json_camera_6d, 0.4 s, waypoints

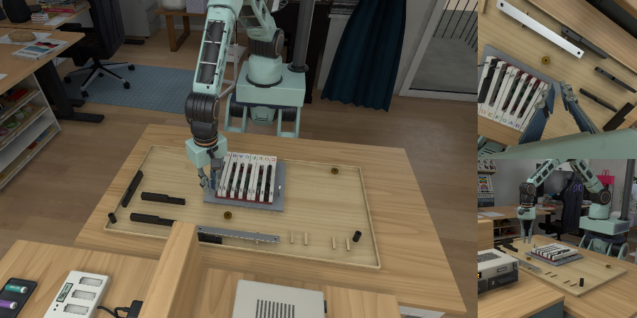R -86 82 904, 0 73 69, -81 40 -43, 16. Base. Camera 779, 0 -74 -68
{"arm": {"position": [-0.086, 0.082, 0.904], "rotation": [0.588, 0.557, -0.586, -0.809, 0.402, -0.430], "gripper": 0.016}, "base": [0.000, 0.000, 0.000]}

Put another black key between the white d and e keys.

{"arm": {"position": [-0.120, 0.166, 0.837], "rotation": [0.970, 0.168, -0.175, -0.243, 0.655, -0.716], "gripper": 0.016}, "base": [0.000, 0.000, 0.000]}
